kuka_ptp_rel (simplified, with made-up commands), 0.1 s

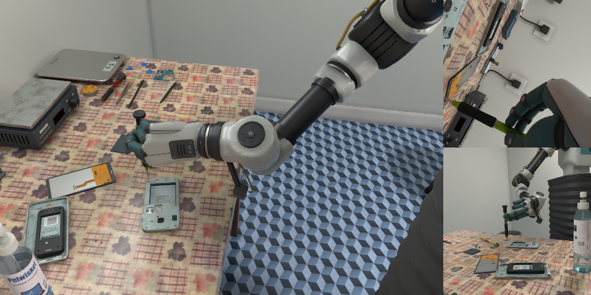R joints -30 38 92 -64 -52 38, 299 -571 132, 4 -98 -21, 100 3 1, 4, tips 15 37 124, 24 57 125, 6 57 125, -10 37 58, -21 40 53. Torso joints 401. Camera 508 -36 577, -45 -62 -65, -82 58 1

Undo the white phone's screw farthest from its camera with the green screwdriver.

PTP_REL {A1 7.04, A2 -3.87, A3 -4.07, A4 0.64, A5 -7.17, A6 -3.43}
GRIP(0.0)
